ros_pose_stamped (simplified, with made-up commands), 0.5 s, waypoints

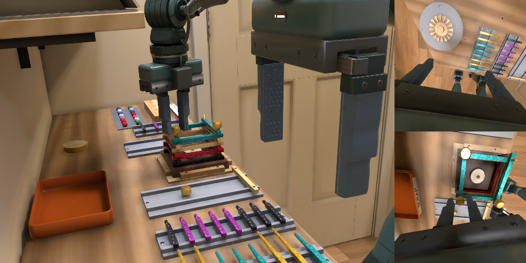R 550 -219 100, 0 0 -100, -94 -33 0, 27. L 532 207 201, 0 0 -100, 0 -100 0, 110. Base. Camera 695 470 322, -25 -91 -32, -96 28 -6
right_pose: {position: {x: 0.5502, y: -0.2194, z: 0.1004}, orientation: {x: 0.815, y: -0.579, z: 0.001, w: 0.000}}
right_gripper: {position: 0.0268}
left_pose: {position: {x: 0.5325, y: 0.2068, z: 0.2013}, orientation: {x: -1.000, y: -0.001, z: -0.001, w: 0.000}}
left_gripper: {position: 0.1100}
base: {forward: 0.0000, left: 0.0000, turn_left: 0.000}

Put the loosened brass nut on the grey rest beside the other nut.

right_pose: {position: {x: 0.5499, y: -0.2199, z: 0.1005}, orientation: {x: 0.521, y: -0.854, z: 0.001, w: 0.000}}
right_gripper: {position: 0.0108}
left_pose: {position: {x: 0.5325, y: 0.2068, z: 0.2014}, orientation: {x: -1.000, y: -0.001, z: -0.001, w: 0.000}}
